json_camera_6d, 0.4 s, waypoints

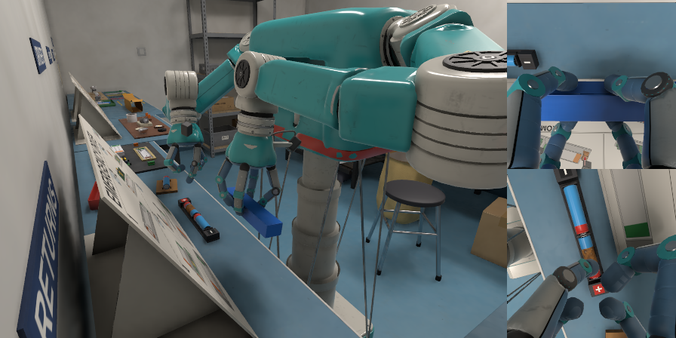R -151 22 700, 7 100 5, -87 4 50, 6, tips 0 0 123, 19 0 91, 0 19 91, -19 0 91. L -15 60 526, -13 94 30, 96 20 -19, 37, tips 0 24 121, 25 0 122, 0 -26 122, -26 0 122. Base. Camera 373, -1 -93 -36
{"right": {"position": [-0.151, 0.022, 0.700], "rotation": [-0.496, 0.074, -0.865, -0.865, 0.037, 0.500], "gripper": 0.006, "thumb": [0.000, 0.000, 0.123], "index": [0.019, 0.000, 0.091], "middle": [0.000, 0.019, 0.091], "ring": [-0.019, 0.000, 0.091]}, "left": {"position": [-0.015, 0.060, 0.526], "rotation": [0.241, -0.262, 0.934, 0.961, 0.198, -0.192], "gripper": 0.037, "thumb": [0.000, 0.024, 0.121], "index": [0.025, 0.000, 0.122], "middle": [0.000, -0.026, 0.122], "ring": [-0.026, 0.000, 0.122]}, "base": [0.000, 0.000, 0.000]}

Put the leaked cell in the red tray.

{"right": {"position": [-0.127, 0.033, 0.658], "rotation": [-0.267, 0.354, -0.897, -0.964, -0.082, 0.254], "gripper": 0.005, "thumb": [0.000, 0.000, 0.123], "index": [0.019, 0.000, 0.091], "middle": [0.000, 0.019, 0.091], "ring": [-0.019, 0.000, 0.091]}, "left": {"position": [0.004, 0.062, 0.503], "rotation": [0.240, -0.252, 0.937, 0.960, 0.202, -0.192], "gripper": 0.022, "thumb": [0.000, -0.007, 0.101], "index": [-0.020, -0.001, 0.084], "middle": [0.000, 0.020, 0.084], "ring": [0.019, -0.001, 0.083]}, "base": [0.000, 0.000, 0.000]}
